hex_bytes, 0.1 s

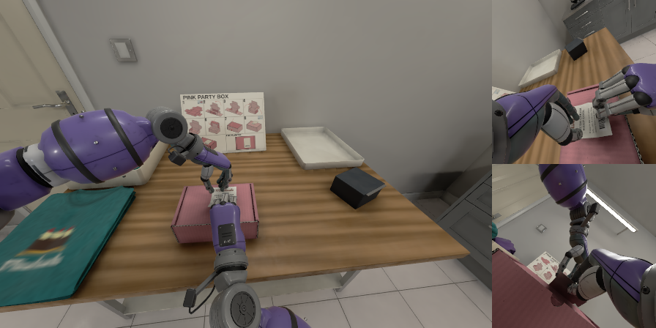R -61 351 293, -6 47 88, -13 -88 46, 0, tips 16 45 123, 21 54 125, 3 53 125, -12 44 119. L -85 339 349, -10 99 -6, -87 -11 -48, 16, tips 15 -31 124, 21 -62 125, 4 -63 125, -13 -63 121. Base. Camera 462, 0 59 81, 100 0 0

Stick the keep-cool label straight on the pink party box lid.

8087E9806850806802FFF8008008008008008008008008008008008008097E3813800800800D68800800800800800800800800800800800800800800800
